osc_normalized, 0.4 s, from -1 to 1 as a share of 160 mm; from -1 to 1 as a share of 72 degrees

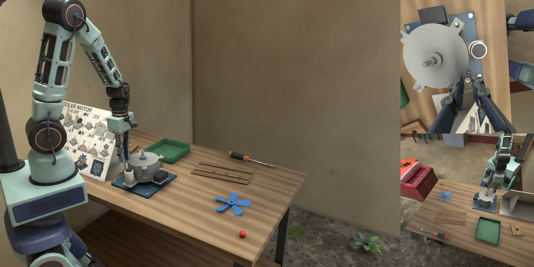R 318 126 129, -1 1 -100, -87 -49 0, 17. Base. Camera -111 -1040 742, 52 76 -39, 82 -57 0

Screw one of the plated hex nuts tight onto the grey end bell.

[0.000, 0.000, 0.000, 0.000, 0.000, 0.005, 0.88, 0.000, 0.000, 0.000]
